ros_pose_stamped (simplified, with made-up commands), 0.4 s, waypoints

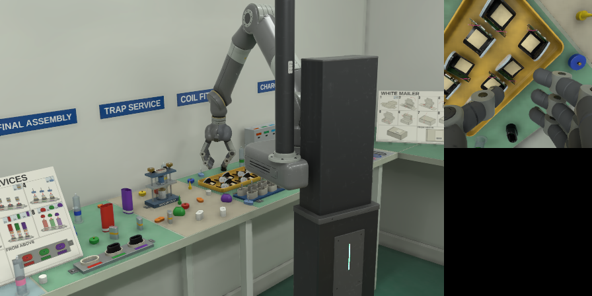R 617 36 886, 12 0 -99, 56 82 7, 36, tips 0 -31 176, 30 28 178, 0 28 178, -30 28 178. Base. Camera -1122 881 1434, 87 -43 -24, -45 -89 -3
pose: {position: {x: 0.6174, y: 0.0359, z: 0.8865}, orientation: {x: 0.296, y: 0.953, z: 0.018, w: 0.059}}
gripper: {position: 0.0359}
thumb: {thumb_x: 0.0000, thumb_y: -0.0310, thumb_z: 0.1762}
index: {index_x: 0.0303, index_y: 0.0282, index_z: 0.1783}
middle: {middle_x: 0.0000, middle_y: 0.0282, middle_z: 0.1779}
ring: {ring_x: -0.0303, ring_y: 0.0282, ring_z: 0.1783}
base: {forward: 0.0000, left: 0.0000, turn_left: 0.000}

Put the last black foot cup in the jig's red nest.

pose: {position: {x: 0.7429, y: -0.0537, z: 0.8679}, orientation: {x: 0.248, y: 0.966, z: 0.023, w: 0.071}}
gripper: {position: 0.0361}
thumb: {thumb_x: 0.0000, thumb_y: -0.0309, thumb_z: 0.1763}
index: {index_x: 0.0303, index_y: 0.0283, index_z: 0.1784}
middle: {middle_x: 0.0000, middle_y: 0.0281, middle_z: 0.1780}
ring: {ring_x: -0.0303, ring_y: 0.0282, ring_z: 0.1784}
